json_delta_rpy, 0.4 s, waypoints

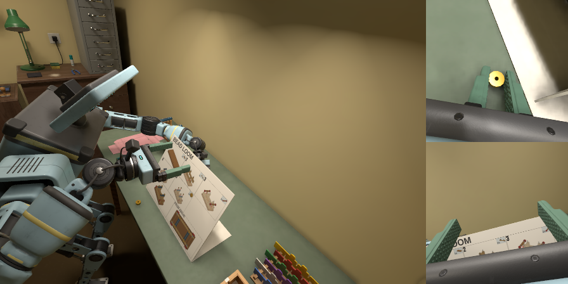R 505 -313 383, 94 35 -7, 35 -94 -3, 110. L 643 -82 18, -4 -76 -64, -100 5 0, 21. Base. Camera 459 -808 770, 25 80 -55, 97 -23 11

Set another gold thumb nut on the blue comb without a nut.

{"left": {"position": {"x": -6.5, "y": 17.2, "z": 33.7}, "rotation": {"roll": 0.4, "pitch": -0.1, "yaw": 2.6}, "grip": 0.12}, "base": {"forward": -0.1, "left": -0.2, "turn_left": 0.0}}
